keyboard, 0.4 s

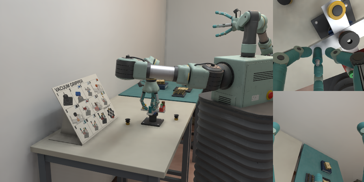R 500 -23 1655, -91 7 41, 40 -12 91, 142, tips 0 -82 147, 71 41 147, -71 41 147. L 81 426 1361, 0 100 0, 32 0 95, 29, tips 0 23 146, 20 -11 146, -20 -11 147. Base. Camera 538, 0 24 97, 100 -1 0

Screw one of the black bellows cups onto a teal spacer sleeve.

L> d21 r46 w14
